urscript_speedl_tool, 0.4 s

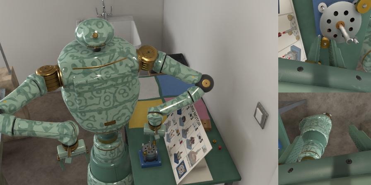R -304 1060 806, 1 100 1, -94 1 -33, 98. L 55 1232 1076, -1 100 1, -99 -1 14, 19. Base. Camera 1335, -2 63 77, 100 2 0

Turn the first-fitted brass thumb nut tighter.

speedl(in_tool([0.000, 0.000, 0.000, 0.00, 0.00, 0.00]), a=5) # right
rq_move(29) # right
speedl(in_tool([0.000, 0.000, 0.000, -0.02, 0.00, 0.59]), a=5) # left
rq_move(255) # left
set_base([0.000, 0.000, 0.000])
